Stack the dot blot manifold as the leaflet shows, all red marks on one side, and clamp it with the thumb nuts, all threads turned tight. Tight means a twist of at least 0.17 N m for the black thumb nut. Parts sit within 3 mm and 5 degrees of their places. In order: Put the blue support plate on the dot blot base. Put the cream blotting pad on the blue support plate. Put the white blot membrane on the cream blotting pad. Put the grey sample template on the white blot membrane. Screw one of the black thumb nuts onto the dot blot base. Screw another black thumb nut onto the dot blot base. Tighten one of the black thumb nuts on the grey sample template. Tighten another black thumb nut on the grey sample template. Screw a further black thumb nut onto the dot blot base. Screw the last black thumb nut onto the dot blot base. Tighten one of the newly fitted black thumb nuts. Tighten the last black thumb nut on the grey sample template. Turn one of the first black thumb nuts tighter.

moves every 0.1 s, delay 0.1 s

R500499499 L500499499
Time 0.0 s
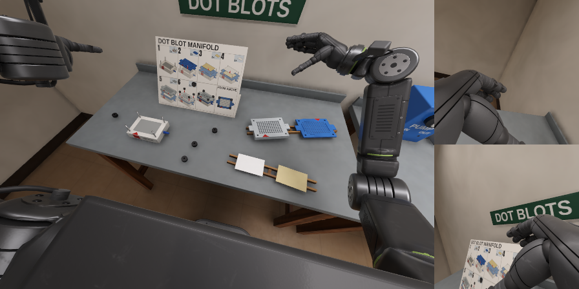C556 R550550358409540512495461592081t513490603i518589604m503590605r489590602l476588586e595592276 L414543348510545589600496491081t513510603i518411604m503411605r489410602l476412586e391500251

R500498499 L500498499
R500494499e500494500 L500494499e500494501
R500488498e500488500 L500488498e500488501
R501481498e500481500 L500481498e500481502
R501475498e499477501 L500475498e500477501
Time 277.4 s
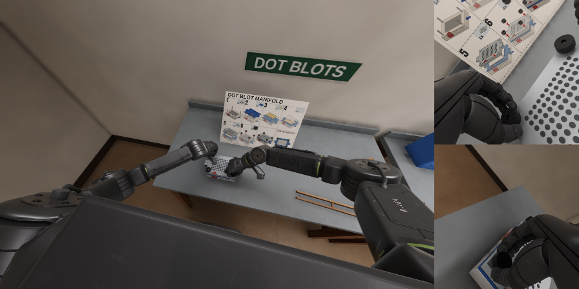C556 R518669320500600500400500502017t513524604i520553605m505555605r491534554l482533548e591587282 L492669347500600500448499415019t512477604i520447605m506444605r492466555l482467549e418611286

R500499499500541500500i499495499m500494498l500500498e514503487 L499500499500541500500t501493498i499503499
R499499498500546501500t500510498r500500498 L500500499500547500500t500493498i499504499r500500498l500500498
R499499498501551501500r500500498l500500498 L499500500499551500500t499492497i499506498m499506498r500500498l500500498
R499499499501557501500t500510497r500500498 L499500500499557500500t499490497r500500498
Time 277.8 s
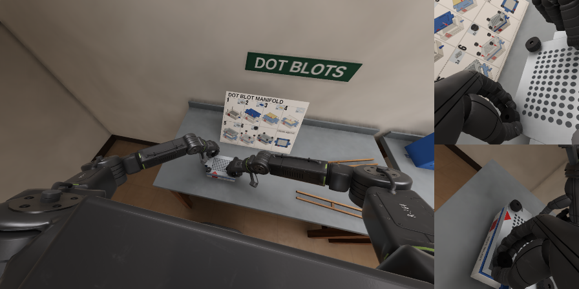C556 R518669319501600499413501550017t512524604i520552605m505555605r492534551l482534546e596592275 L492669346499600500412499452017t514475604i519448605m505445605r492466552l482467547e414601296

R501499500502563500500 L499499501500561499500t498489497r500500498l500500498
R502499501502565500500t503511497r500500498l500501498 L500498501500563498500r500500498
R502499501501562500500 L500498501500560498500r500500498l500499498
R502499500501554500500e464534477 L501498500499552498500
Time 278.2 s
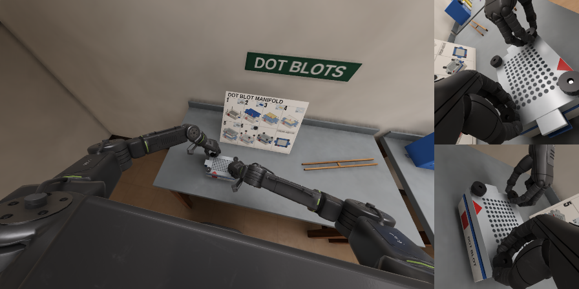C556 R518669320500600499468500595017t512525604i520553605m505556605r492534549l482534544e589610259 L492669347499600500402499521016t514475604i519448605m505445605r492466550l482467545e422597306

R502499499501541499500t502510497r500501498l500501499 L502498500499540499500
R501499499501524499500 L502498500499524500500t496490497r499499499l500499499
L502498500500511500500
R501499498 L502498499
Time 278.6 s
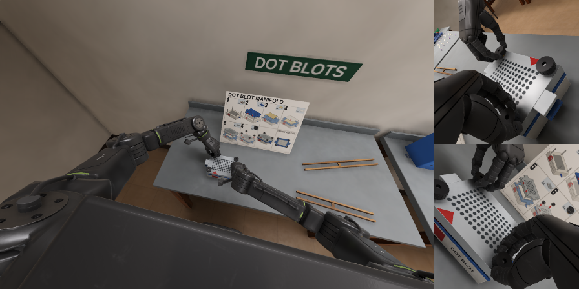C556 R518669320500600500504500600017t514524604i520553605m505555605r492534548l482535543e581616255 L492669347500600500416500554016t514475604i519448605m505445605r492466548l482465543e431596309

hold
Rt500510497r500501500 Lt496490497r500499499
Rt500506499i500497499m500496499 Lt497494499i500503500m500503499
R502499499500498500500t500501500i500499500m500499500r499500500 L503498500500499500500t500499500i500501500m500501500r500500501
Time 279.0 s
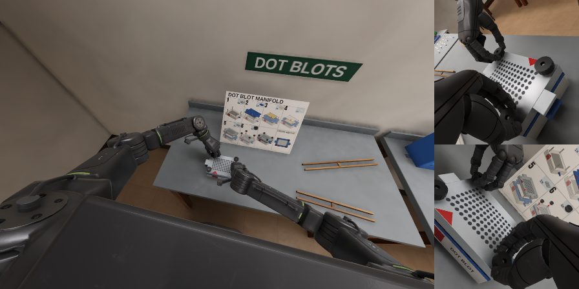C556 R518669320500600500505500600017t514524604i520553605m505555605r492535548l482535543e581616255 L492669347500600500416500554016t513475604i520448605m505445605r491465548l482465543e431596309

R502499499500490500500t500499500i500501500m500501500r500499500 L504498501500490500500t500501500i500499500m500499500r500501501
R502500499499470500500t500498500i500501500m500501500 L504499501500471500500t500501500i500498500m500498500
R501500499499451500500t500498500i500502500m500502500e536470519 L503499501501451500500t499501500i500497500m500497500
R501500499499438500500t500497500i500502500m500503500 L501500500501439500500t499501500i500497500m500497500
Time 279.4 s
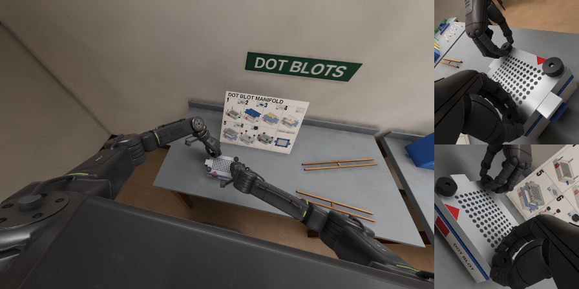C556 R518669320501600499477501597021t514522604i520555606m505557606r492534548l482535543e587612257 L493669348499600500404499529022t514479605i520445605m505443605r492466548l482465543e425597307

R501499499500435501500t499494500i499507500m500505500r500500502l500499502 L500499498501436500500t499504499i500494499m500496500r500500502l500501502
R501498499500438501500t499496500r500500503 L501499497500439499500t500505499i500494500r500500503l500502503e474512474
R501498499499442502500t499502500i500499500m500498500r500500506l501498507 L502498497501443498500t499498500i500500501m501501500r500500507l501502506
R502498500499446501500t499506500i500494500m500494500r500500506 L502498498501446498500t500495500m501504500
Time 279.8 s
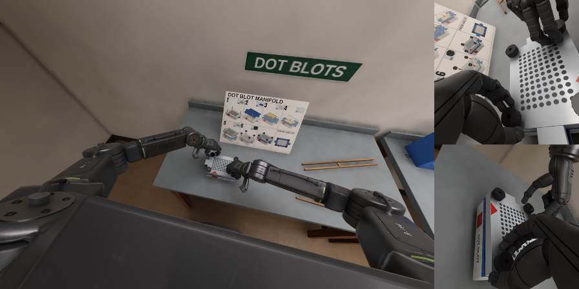C556 R518669319501600500417501556030t513518604i520561606m505561606r492534551l482534546e596595272 L493669347498600499409498458030t513482604i520440605m505440605r492466552l482467546e415600298

R504498502500450501500 L501499499501448499500t500495500i500505500
R503497503500453501500t500505500i500494500m500494500 L499499500501451500500t500498500i500507499m500504500
R501497501500464502500t500504500i500494500m500499499 L499499500502463500500t500501500i500507499m500504500l500500501
R499497500500478502500t500504500i500498499 L500500500502478500500m500504500
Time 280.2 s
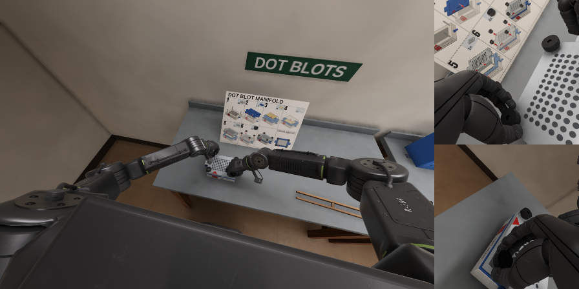C556 R519669320501600500400501504019t513524605i520554606m506556606r492534555l482533550e592586282 L493668347500600499446499416020t513478604i520447605m506444605r492466556l482467550e418610287

Rt500503499i499497499m500496498 Lt500499500i500499500m499500500
R500499500500500500500t500508497i499495498m500494498r500500499l500500498 L499500499500500501500t500494499i499501499m500502499r500500499l500500499
R500500500500513499500t500512496i499492498m499492498r500500497e504492502 L499500498500513501500t501490498i499503499m500503498r500500497l500500498
R500500500500528499500t499512496 L499500499500527501500t501492498l501500498
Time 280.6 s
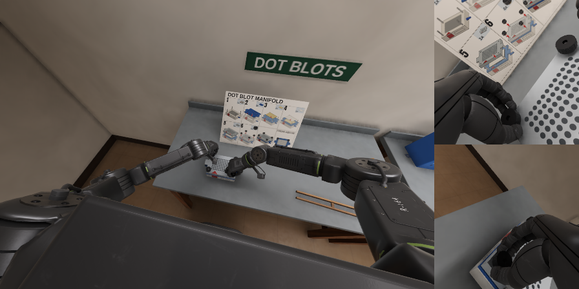C556 R519669320500600500400500500017t514525604i520553606m506555605r492534554l482533549e591587283 L493669347500600500449500414018t513477604i520448605m505445605r492466555l482467549e418611287

R500499499500538500500l501500498e512493495 L500500499500538500500m500504498l501500498
R500499498500543501500r500500498 L500500499500543500500t500493499i499504499m500505499r500500498l501500498
R499499499500544501500r500500498l501500498 L500499499499545500500t499492498i499505499r500500498
R500499499501550500500 L499500500499550500500t499491498r500500498l500500498
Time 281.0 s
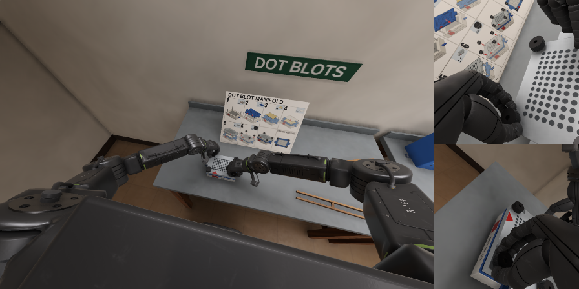C556 R519669319500600499411501545017t512524604i520552605m505555605r492534551l483533547e596589278 L493669347499600500415499447017t513477604i519449605m506446605r492466552l483467547e415602296

R501499500501557500500i499495498m500494498r500500498l500500498 L499500500499556500500t499490497r500500498l500500498
R502499501502562500500 L499499501500560499500r500500498
R502499501502564500500 L500499501500562498500r500500498l500499498
R502499501502558499500t502512497m500493498r500501498l500500498 L501499501500557498500
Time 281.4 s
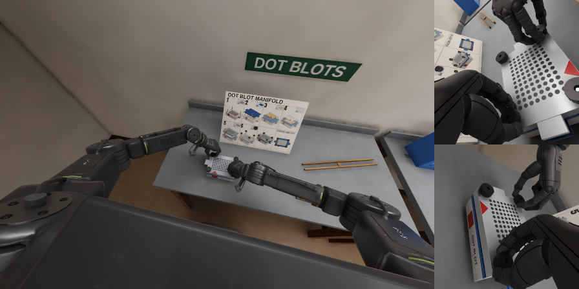C556 R518669320500600499459501591017t512525604i520553605m505555606r492534550l482533545e591607262 L492669348499600500401498511017t514476604i519448605m506446605r492466550l482467545e421597305

R502499500501549499500e467530482 L502499500499548499500
R502499499500533499500 L502499500499533499500t497491498i500505498r500499499l500499499
R502499499500518500500
Rr499501499l500501499 L502499500500507500500
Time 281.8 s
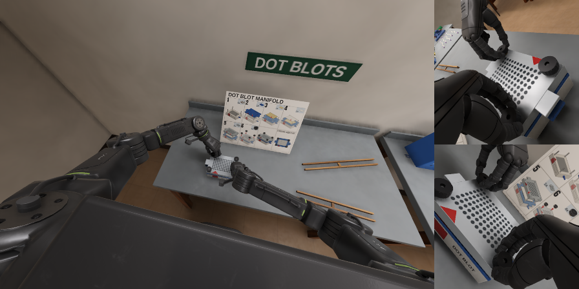C556 R519669320500600500503500600017t513525604i520553605m505555606r492535548l482533544e583615257 L493669347500600500415501553017t514476604i520448605m506446605r492466548l482466543e432596310

hold
Lt496491497m499505498r500499499l500499499
L501499499
hold
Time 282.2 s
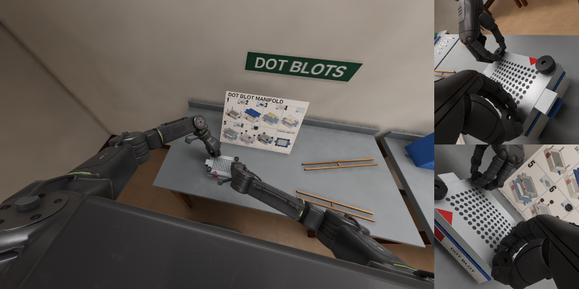C556 R519669320500600500505500600017t513525604i520553605m505555606r491536547l482534543e582615256 L493669347500600500416500554017t514476604i520448605m505446605r492465547l482465543e433596310

hold
hold
hold
hold
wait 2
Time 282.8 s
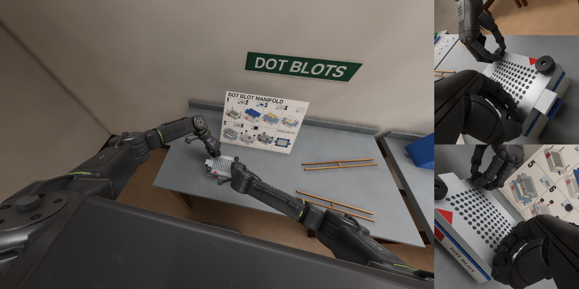C556 R519669320500600500505500600017t513525604i520553605m505555606r491536547l482534543e582615256 L493669347500600500416500554017t513476604i520448605m505446605r492465547l482465542e433596310

hold
hold
hold
hold
hold
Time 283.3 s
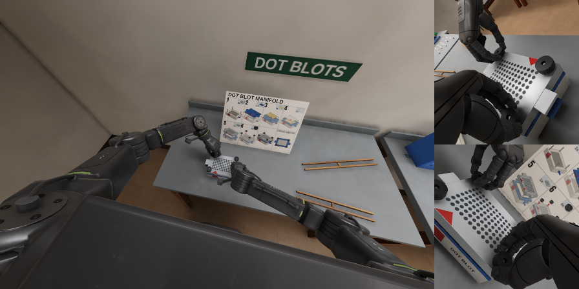C556 R519669320500600500505500600017t513525604i520553605m505555606r491536547l482534543e582615256 L493669347500600500416500554017t513476604i520448605m505446605r492465547l482465542e432596310

hold
hold
hold
Lt496492498r499499499
hold
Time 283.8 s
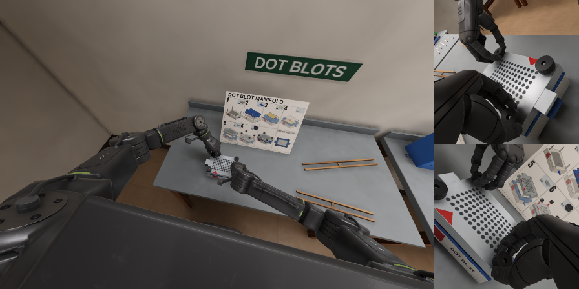C556 R519669320500600500505500600017t513525604i520553605m505555606r491536547l482534543e582615256 L493669347500600500416500554017t513476604i520448605m505446605r492464547l482465542e432596310

hold
hold
hold
hold
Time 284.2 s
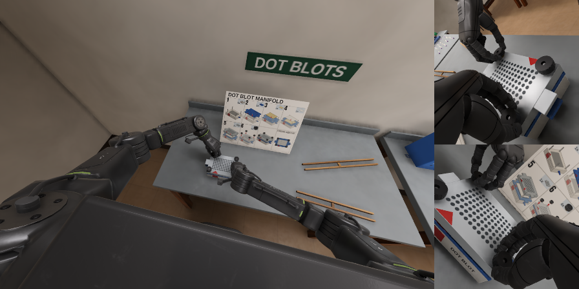C556 R519669320500600500505500600017t513525604i520553605m505555606r491536547l482534543e582615256 L493669347500600500416500554017t513476604i520448605m505446605r491464547l482465542e432596310

hold
hold
hold
hold
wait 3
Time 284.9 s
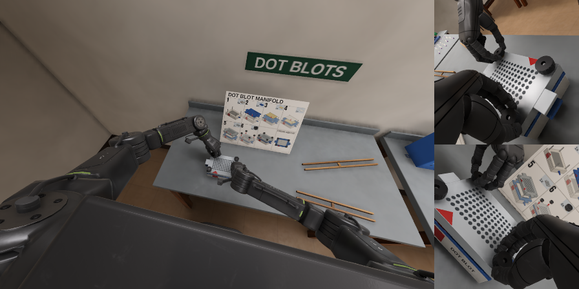C556 R519669320500600500505500600017t513525604i520553605m505555606r491536547l482534543e582615256 L493669347500600500416500554017t513476604i520448605m505446605r491464547l482465542e432596310

hold
hold
hold
hold
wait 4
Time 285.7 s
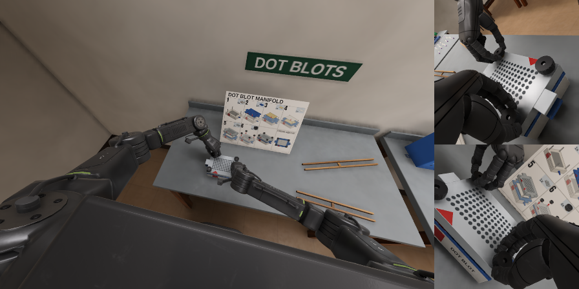C556 R519669320500600500505500600017t513525604i520553605m505555606r491536547l482534543e582615256 L493669347500600500416500554017t513476604i520448605m505446605r491464547l482465542e432596310

hold
hold
hold
Rt499512496l500501500
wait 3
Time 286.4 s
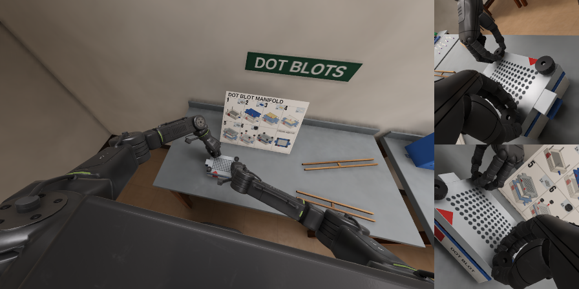C556 R519669320500600500505500600017t513525604i520553605m505555606r491536547l482535543e582615256 L493669347500600500416500554017t513476604i520448605m505446605r491464547l482465542e433596310

hold
hold
hold
hold
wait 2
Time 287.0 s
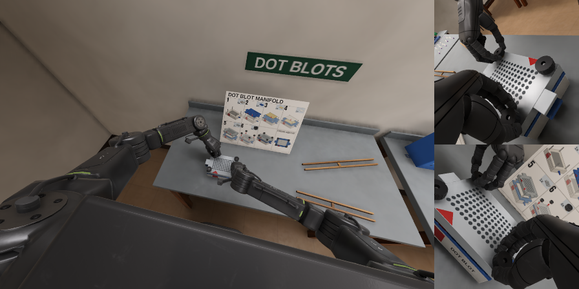C556 R519669320500600500505500600017t513525604i520553605m505555606r491536547l482535543e582615256 L493669347500600500416500554017t513476604i520448605m505446605r491464547l482465542e432596310

hold
hold
hold
Li498506498m501504498
hold
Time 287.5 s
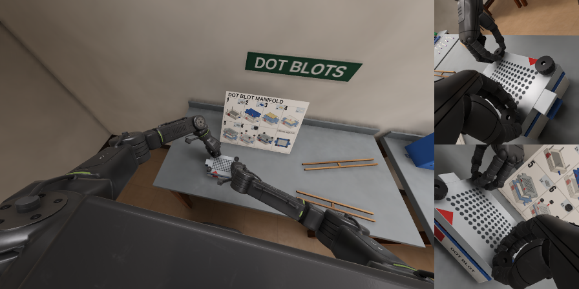C556 R519669320500600500505500600017t513525604i520553605m505555606r491536547l482535543e582615256 L493669347500600500416500554017t512476604i520448605m505446605r491464547l482465542e432596310

R501499498500499500500t500509497i499495499m500495498 Lt497494499i499504499m500503499
R502499499500498500500t500503499i500498499m500498499 L502499500500499500500t499498500i500501500m499501500
R502499499500493500500t500499500i500501500m500501500 L503498501500494500500t500501500i501500500m499500500
R502499500500475500500t500499500i500501500m500501500 L503499501500476501500t500501500i501499500m499499500
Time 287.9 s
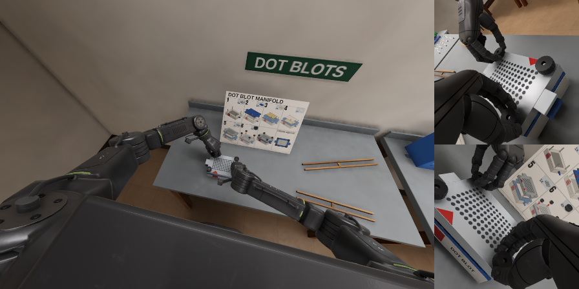C556 R519669320500600500503500600019t513524604i521554605m506556606r491536547l482535543e583615256 L493669348500600500415500553018t513477604i520448605m505445605r491464547l482465542e432596310

R501499499500455500500t499498500i500502500m500502500e533473516 L503499501501456501500t500502500i500498500m500498500
R501499499499440500500t499498500i500503500m500503500 L501499500501441501500t500502500i500497500m500497500
R501499498499435500500t498495500i500506500m500506500r500500501l500500501 L500499499501436500500t500505500i500493500m500495500r500501501l500501501
R500499498499438501500t499494500i499506500r500498503 L500499497500439498500t500505500i499493500m500495500l501502502e469509476
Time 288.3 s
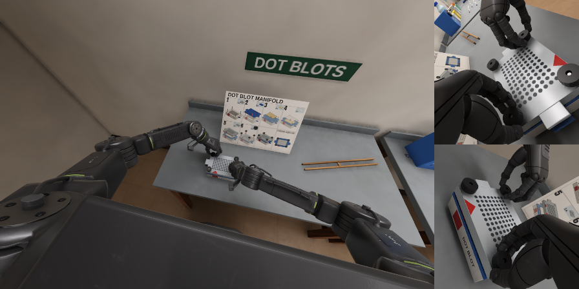C556 R519669320501600499447501585025t513521604i521557605m506559606r491536547l481535543e593604264 L493669348497600500400497497025t513480604i521444605m505442605r491464547l482465542e419597304

R500498498500442501500t500496500m500503499r500499505l501498504e511441553 L501499497501444497500t500503500r500502505l500501503
R501498499499447502500t500506500i499494500m500493499r500499507l501498507 L502498497501448498500t500494500i499505500m500505500r500502508l501502507
R504498501500452501500t500506500i500495500m500494500l501498506e488447551 L501498499501452499500i500505500m500505500
R505498504500456500500t500506500i500494500m500495500e484472531 L501499500501454500500i500505500m500505500
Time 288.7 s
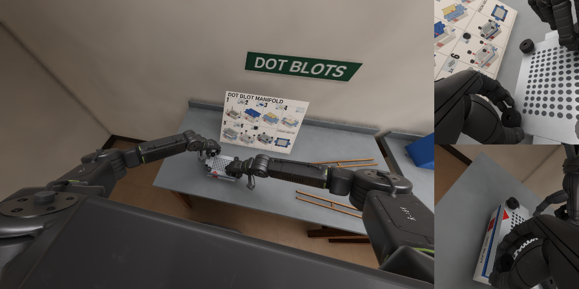C556 R519669319501600499406501535023t513521605i520557606m506557605r491534554l482533549e594585281 L493669347499600499421499438024t512479605i520443605m505443605r491467554l482467549e415603295

R503497503500459501500t500505500i500494500m500497500e485497513 L499499500502457500500t500499500i500505500m500505500
R500497500500469502500i500498500m500499500 L500499499502468500500i500505500m500505500
R499498499500482502500t500499500i500497499m500498499 L500500499i500505500m500505500
R500499499500494501500t500504499i499496499m500497499l500500499 Li500504500m500500499
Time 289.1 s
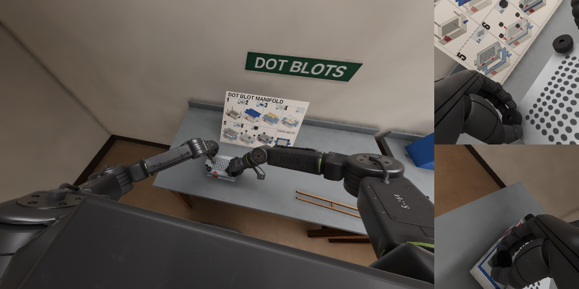C556 R519669320500600500400500497020t513524605i520555606m506557606r491534555l482533550e590585284 L493668348501600500452500412020t512479605i520448606m505446606r491467555l482468550e419611287

R499499499500503500500t500509497i499494498m500495498r500500498l500500498 L499501499500503501500t501494499i500502499m500503499
R500499499500517499500t500512496i499493498m499494498l501500498 L499500499500516501500t501489498i499503499m500504498r500499498l500499498
R501499500500530499500r500500498l501500498 L500500499500529501500t501488497i499503498m500506498r500500497l501500498
R500499499500538500500t500512497m500494498r500500498l501500498e510491498 L500500499500537500500t501491498m500505498l501500498
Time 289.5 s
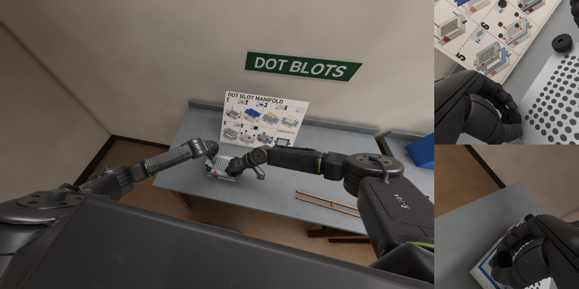C556 R519669320501600500401501512017t513525604i520554605m505556605r491534553l483533548e592583285 L493669348499600500440500420017t513477605i520448605m505446605r491466554l482467549e417608290

R499499499500539501500t500510497m500494498r500500498e514514481 L500500499499540500500t500490497i499504498m500505498r500500498l501500498
R498499499501539501500t500511497i499493498r500500498l500500498e515539461 L500500500499540500500t499490497i499505499m500506498r500500498
R499499499501545501500t501510498i499495499r500500498l500500498 L500500500499545500500t499489497r500500498l500500498e504476527
R501499500501554500500t503512497r500500498 L499499500500552500500r500500498l500500498
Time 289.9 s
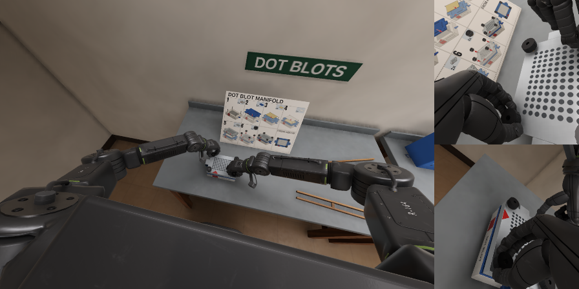C556 R518669320500600499416501555017t510524604i520552605m505555605r491534551l482533546e596592275 L493669347498600499410498457017t514477604i519449605m505447605r492466551l483467546e415599299

R502499501502561500500t504513496r500500498l500501498 L499499500500559499500r500500498
R502499501502563499500r500501498 L500499500500562499500t498488497r500500498l500499498
R502499501502559499500t505512497r500501498 L501499500499558498500
R502499500501551500500e466531480 L501499500499550499500
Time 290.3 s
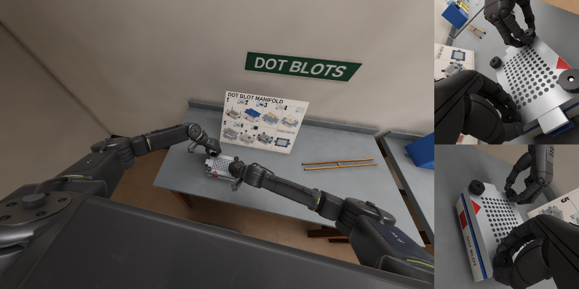C556 R519669321500600499471501596017t511525604i520553606m506556605r492535549l482534544e589610260 L493669348499600501403499525017t514477604i520448605m505447605r492467549l482466544e425597307

R502499500501537500500 L501499500499536499500t497489497r500499499l500499499
R502499499501521500500 L502499500500521500500
L502499500
hold
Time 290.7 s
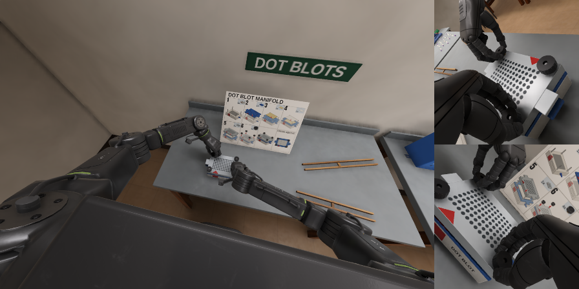C556 R519669320500600500504500600017t510525604i521553606m505556605r492535548l482534544e583615257 L493669348500600500416500554017t514477604i520448606m505447605r492466548l482465543e433596310

Rt506512497i498494498m500492498r500501499l500501499 Lt496489497r500499499l500499499
hold
Lt498495499i500503499m500503499
Rt507512497m499492497r500501499 L502499500500499500500t501500500i500500501m500501500r500501501l500501501
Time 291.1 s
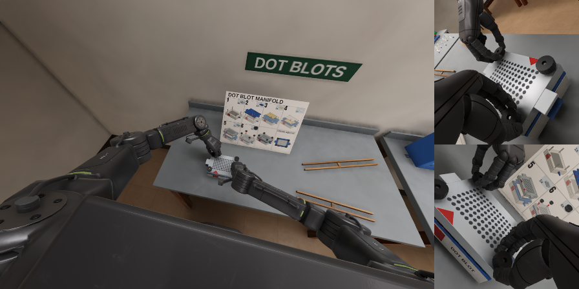C556 R519669320500600500504500600017t510525604i521553606m506556606r492535547l482535543e583615256 L493669348500600500416500554017t514477604i520448606m505446605r492465547l481465543e433596310

L502499501500491500500t501501500i500499500m500499500l500501501
L502499500500478500500t500502500i499498500m500498500
L501499500500465500500t499502500i499498499m500498500
Rt508512496m500493497l500501500 L501499499500458500500t499502500i500498500m500497500e466501487
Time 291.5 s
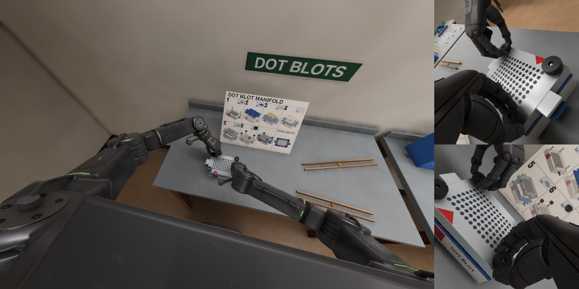C556 R519669320500600500504500600017t511525604i521553606m505555606r492536547l482535543e583615256 L493669348499600500407499536022t515479605i520445606m505444606r492466548l481466544e428597308

L500499499500455500500t499505500i500492499m500494500r500500502l500500501
L500500498501455500500t499504500l500500503
L501499498501455499500t498494500i500506500m500506500r500500507l501502506
L502499497501455499500t499493500i500504500m500506500
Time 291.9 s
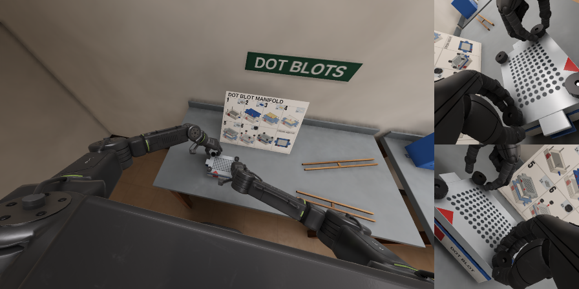C556 R519669320500600500504500600017t512525604i521553606m505555605r492536547l481535543e583615256 L493669348498600500401498483029t513482605i520439605m505440606r492466551l481466546e418596303

L502498497500462498500i500505500m500506500
L502498499500475499500t500499500i500506500m500506500
L501499499i500505500m500502499
L501500499500498500500i500506500
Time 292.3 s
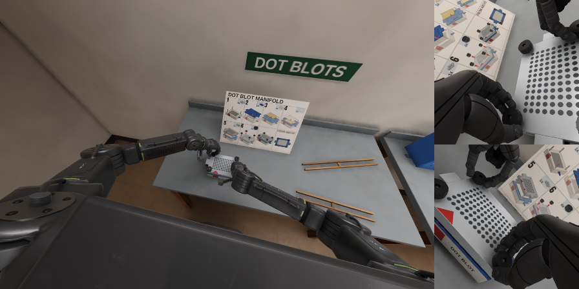C556 R519669320500600500504500600017t512525604i521553606m505555605r492536547l481535543e583615256 L494669348500600500413500451020t512479605i520447606m505446606r492466556l482468550e415599300

L500500499500506500500t501492498i500501499m500504498
L500500499500515500500t502487497i499503498m500506498r500500498l500499499
L500500499500526500500l501500498
Ri497493498m500494498 L500499499500535501500t501489497i499504498r500500497
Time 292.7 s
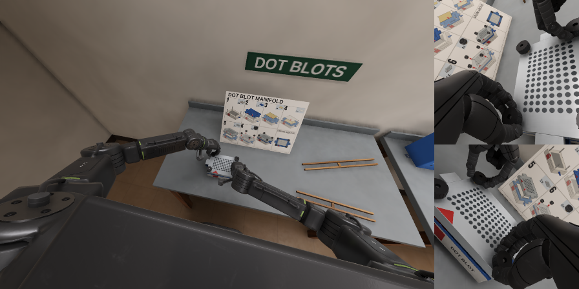C556 R519669320500600500504500600017t512525604i521553606m505555605r492536547l481535543e583615256 L493669348500600500407500464018t513477605i520446605m505447606r492466554l482467549e416596302

L501499499500541500500l501500498
L501499499500543500500i499505499r500500498l500500498
L501499499500544499500
L501498499500543499500t499489497i499506499m500506498r500500498l500500498
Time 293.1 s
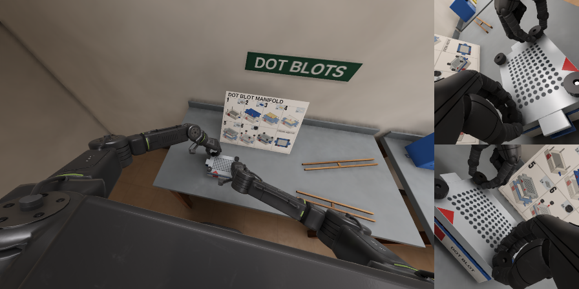C556 R519669320500600500504500600017t512525604i520553606m505556606r492536547l481535543e583615256 L493669348499600500401499512018t514477604i520446605m505447606r492466552l482467546e422595307

L501499498500539499500t498488497i499507498m500507498r500500498
L501499499500532500500t498487497r500500498l500499498
L501499499500523500500r500500498
L501499499500513501500r500500498
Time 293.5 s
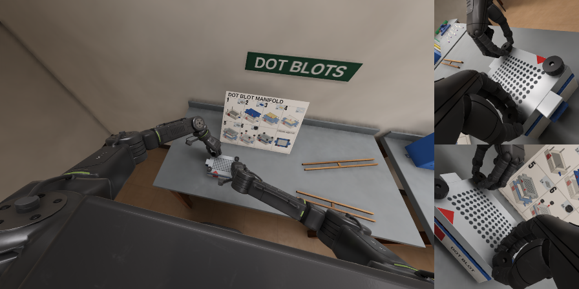C556 R519669320500600500504500600017t512525604i520553606m505556606r492536547l481535543e583615256 L493669348500600499413501550018t514477605i520447605m506447606r492466550l482466544e432595310

Lr500499498l500499499
Lt497488497
Lt497486496l500499499
L500499499501500500500r499499499
hold
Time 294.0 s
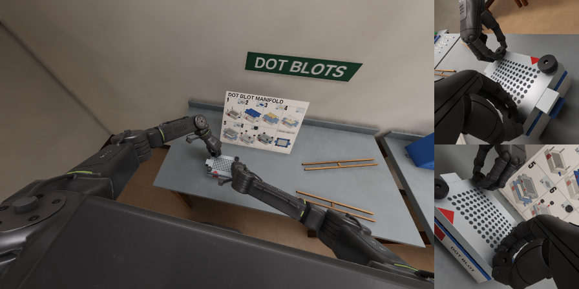C556 R519669320500600500504500600017t512525604i520553606m505556606r492536547l481535543e583615256 L494669348500600499416500554018t514477605i520447605m506447606r492465548l482465543e434595311

hold
L501499499
Rt503506499i499496499m500497499 Lt498493498i500503499m500503498
Rt499500500i500499500m500499500 Lt500501500i500501500m500501500
R501498499499491499500t500499500i500501500m500501500 Li500499500m500499500
R501499499499474499500t500498500i500502500m500502500 Lt500501500i500498500m500498500
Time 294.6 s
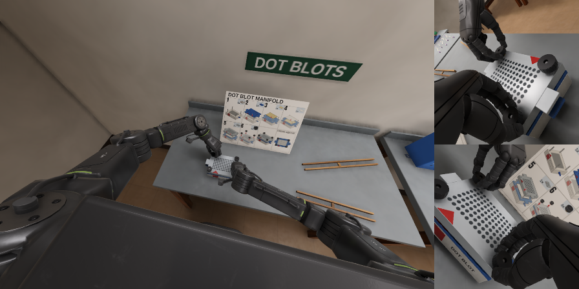C556 R519669320500600500502500600019t512524604i521554606m505557606r492536547l481535543e583615257 L494669348500600500416500554020t514479605i520446606m506446606r491465547l482465543e434595311

R501499499499459500500t501498500i499503500m500502500e530475514 Lt499502500i500498500m500497500
R501499499500451501500t501497500i499503500m500503500 Lt499503500i500497500m500497500
R501499499500458501500t500492500i500509500m500507500r500499503l501498502 Lt499506500i500494500m500493500r500500502l500501502
R501499499500474501500t500487500i500513499m500512499l500499502 L500499499t499504500r500501503l501502503
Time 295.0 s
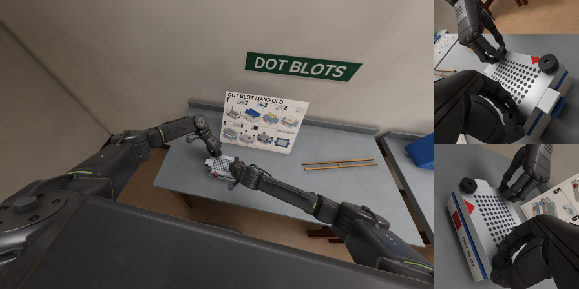C556 R519669320501600500454501589027t513520604i520559606m505561606r492536547l482535543e592606262 L493669348500600500416500554027t514482605i520442606m506442606r491465548l482465543e433595311

R501500500t500483500i500517499m500516499r500498506l500499503 Lt499502500r501502504l500501504
Rt500484500i500515499m500515499r500500503l500499502 Lr500501505
R501501500500499500500i500510500m500509500r500500503l501498503 Ll500500501
Rr500500502l501499503 Ll500500501
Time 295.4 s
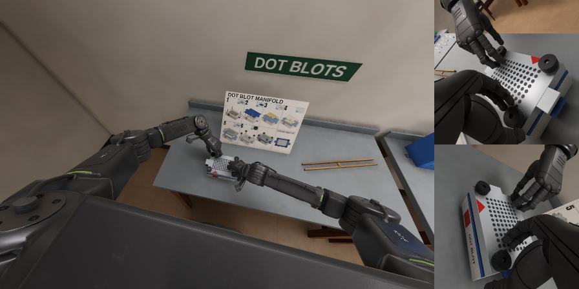C556 R519669320500600500446501584063t512502605i520577605m505578605r492535552l482533546e594604263 L493669348500600500416500554033t513484605i520438605m506438606r492466553l482466547e433595311

Lr500500502l500500501
Rr500500502
Rr500500501l500500501 Ll500500501
Rl500500501 Lr500500501l501500501
R499501499r500499501l500500501
R499504498l500500501 Ll501500501
